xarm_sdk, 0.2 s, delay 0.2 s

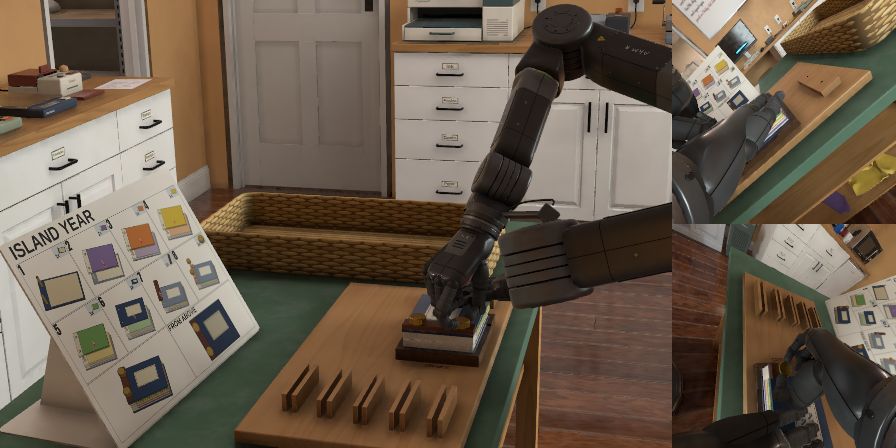R 439 -84 70, 0 0 -100, 63 78 0, 11, tips 17 29 107, 18 64 108, 7 45 63, -10 43 56, -22 42 51. L 377 -179 22, 27 -10 -96, -90 32 -29, 30, tips 55 -104 75, 27 -143 96, 4 -153 102, -17 -145 97, -40 -123 85. Base. Camera 391 1337 667, 15 -94 -29, -99 -15 -3
right.set_servo_cartesian([438.7, -83.5, 70.2, 180.0, 0.2, 140.8])
right.set_gripper_position(94)
right.move_thumb(16.7, 28.8, 106.6)
right.move_index(17.7, 63.8, 108.2)
right.move_middle(6.6, 45.0, 62.6)
right.move_ring(-10.0, 42.6, 55.9)
right.move_little(-21.9, 41.8, 51.1)
left.set_servo_cartesian([376.6, -179.1, 21.6, -163.2, 0.1, -109.8])
left.set_gripper_position(262)
left.move_thumb(55.3, -103.7, 74.5)
left.move_index(27.1, -143.3, 96.3)
left.move_middle(4.3, -153.5, 101.6)
left.move_ring(-17.3, -145.1, 97.1)
left.move_little(-40.2, -122.9, 84.9)
base.move(0.0, 0.0, 0.0)

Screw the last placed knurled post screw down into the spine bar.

right.set_servo_cartesian([438.7, -84.3, 69.1, 180.2, 0.1, 109.3])
right.set_gripper_position(0)
right.move_thumb(18.6, 39.2, 101.9)
right.move_index(20.2, 49.8, 101.3)
right.move_middle(6.6, 44.5, 63.0)
right.move_ring(-10.0, 42.9, 55.6)
right.move_little(-21.4, 41.7, 51.2)
left.set_servo_cartesian([376.1, -178.6, 19.6, -164.1, 0.0, -109.9])
left.set_gripper_position(236)
left.move_thumb(55.5, -103.6, 74.6)
left.move_index(26.6, -143.5, 96.7)
left.move_middle(4.6, -147.7, 107.7)
left.move_ring(-17.3, -145.0, 97.2)
left.move_little(-39.6, -122.9, 85.0)
base.move(-0.1, 0.0, 0.0)
